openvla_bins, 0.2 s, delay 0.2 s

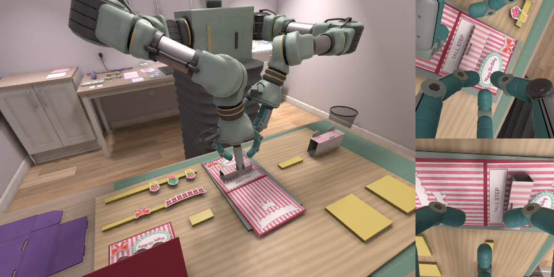R 89 63 552, 23 80 56, 4 -58 81, 46, tips 0 -32 133, 27 15 133, -27 15 132. L 120 -24 612, -37 86 35, -92 -38 -3, 16, tips 0 16 147, 14 -8 147, -14 -8 147. Base. Camera 459, -6 -85 -53

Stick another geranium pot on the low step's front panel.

85 134 133 129 145 147 86 128 128 128 128 128 128 128 128 128 99 134 120 136 91 134 28 128 128 128 128 128 128 128 128 128 128 128 128
